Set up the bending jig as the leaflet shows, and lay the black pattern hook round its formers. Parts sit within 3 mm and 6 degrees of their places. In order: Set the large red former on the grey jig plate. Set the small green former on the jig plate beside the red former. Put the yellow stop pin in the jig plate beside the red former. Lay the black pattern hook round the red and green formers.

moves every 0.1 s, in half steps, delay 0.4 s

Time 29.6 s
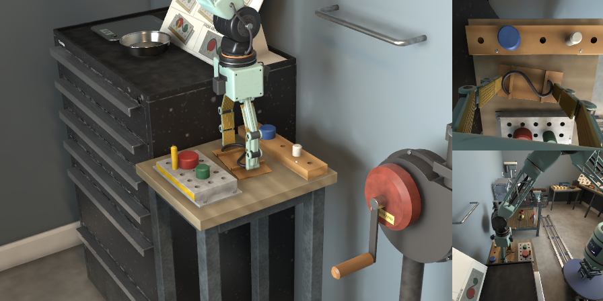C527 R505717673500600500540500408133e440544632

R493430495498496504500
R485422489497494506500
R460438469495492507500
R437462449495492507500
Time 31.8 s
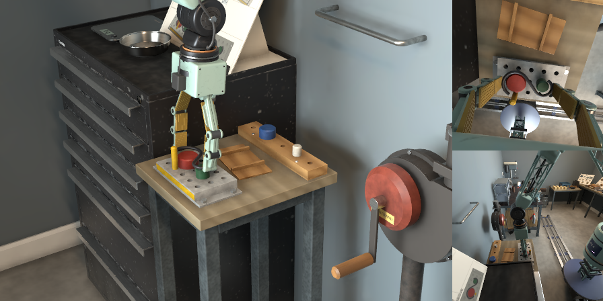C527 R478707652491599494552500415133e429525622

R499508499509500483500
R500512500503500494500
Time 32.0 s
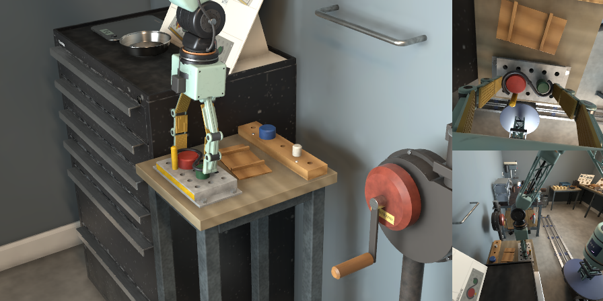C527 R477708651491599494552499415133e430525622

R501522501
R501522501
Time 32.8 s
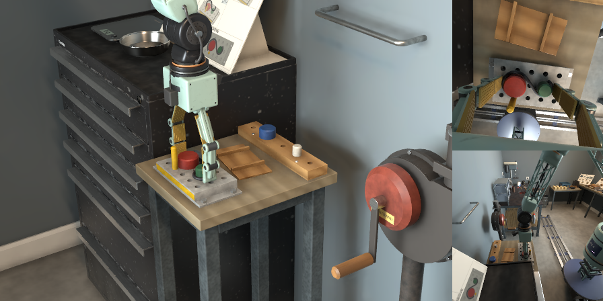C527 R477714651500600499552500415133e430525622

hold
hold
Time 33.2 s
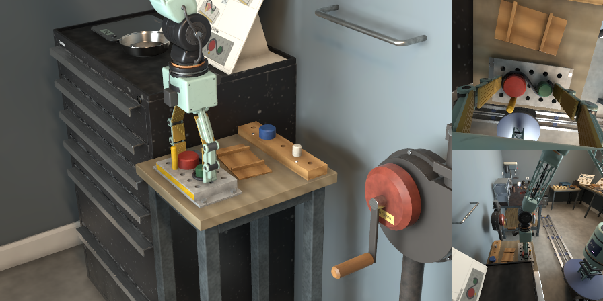C527 R477714651500600500552500415142e430525622

R500466500
R500436500
R500412500
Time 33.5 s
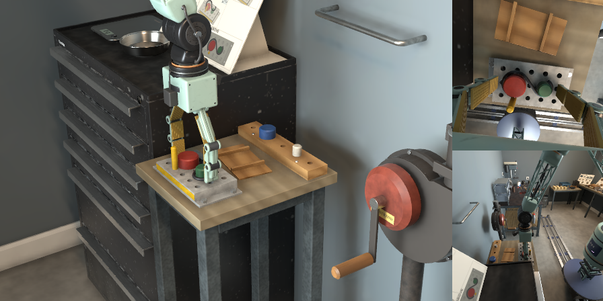C527 R477714651500600500552500415150e430525622

R493400495
R482398489
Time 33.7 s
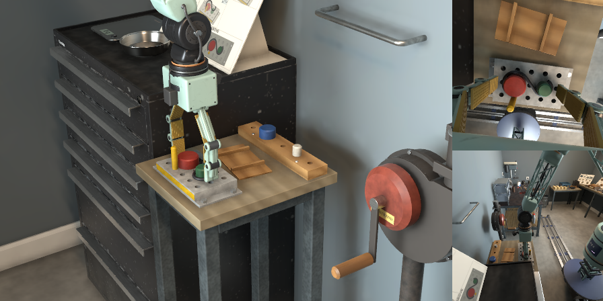C527 R477712651500600500552500415150e429525622

R475416485
R475438485
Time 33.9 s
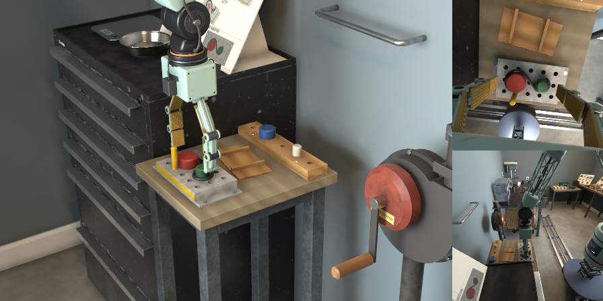C527 R477705651500600500552500415150e426521620

R482464489
hold
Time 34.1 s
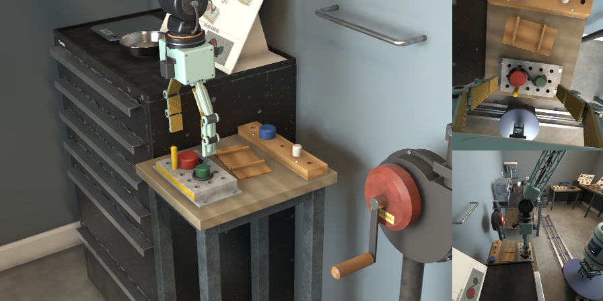C527 R476694651501600500552500415150e420514616

R499498499
hold
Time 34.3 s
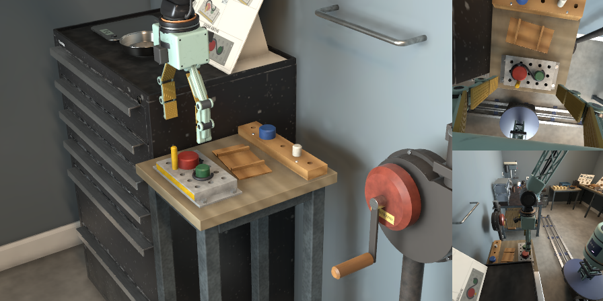C527 R473684649501600500552500415150e412505611

hold
hold
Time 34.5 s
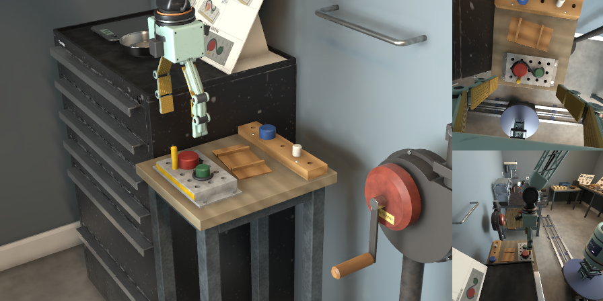C527 R472682648501600500552500415150e411504611

hold
hold
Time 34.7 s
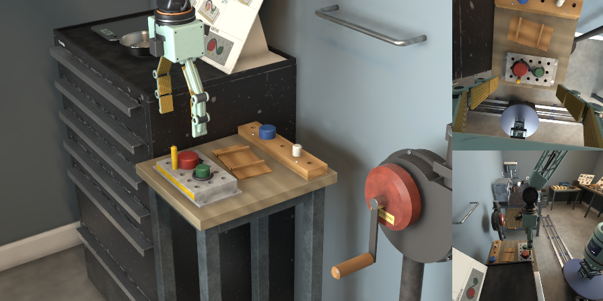C527 R472683648500600500552500415150e411504610

hold
hold
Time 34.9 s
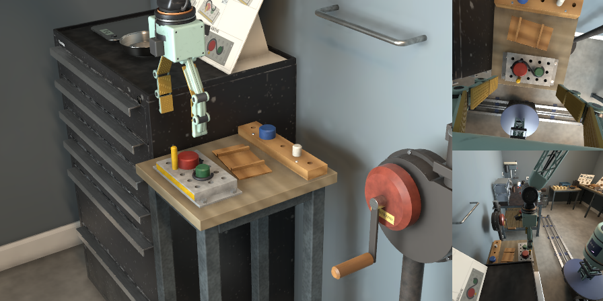C527 R472683648500600500552500415150e411504611

hold
hold
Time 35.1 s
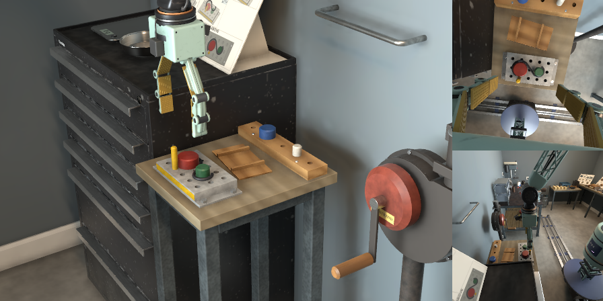C527 R472683648500600500552500415150e411504611

hold
hold
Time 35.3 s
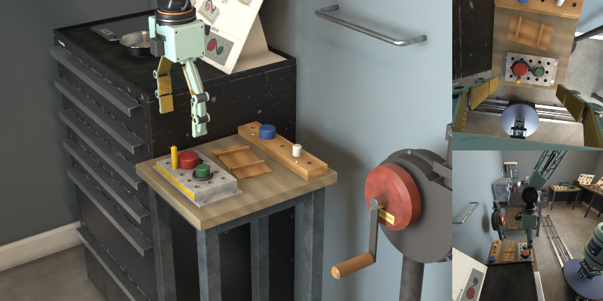C527 R472683648500600500552500415150e411504611

hold
hold
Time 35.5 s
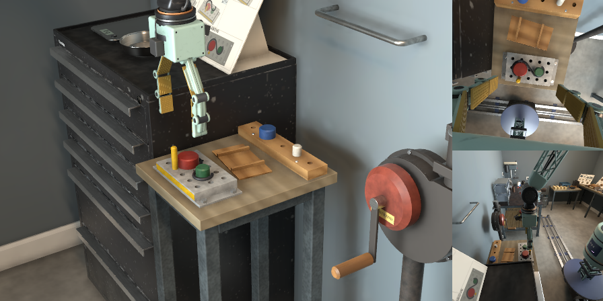C527 R472683648500600500552500415150e411504611

hold
hold
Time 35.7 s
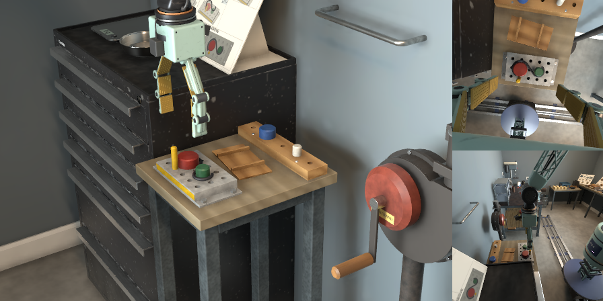C527 R472683648500600500552500415150e411504611

done
